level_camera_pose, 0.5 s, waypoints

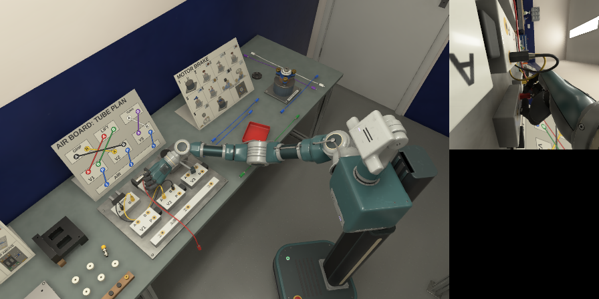R -332 1232 771, -78 62 -9, -14 -32 -94, 0, tips 13 36 106, 20 56 107, 6 45 63, -10 43 56, -22 41 51. Base. Camera 2100, 0 79 62, 100 0 0
R417808443422562491486468406000t500500500i500500500m500500500r500500500l500500500 B500500500

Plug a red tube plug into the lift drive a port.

R417808442422562490486468406021t506485501i497514501m500499514r500498509l501497508
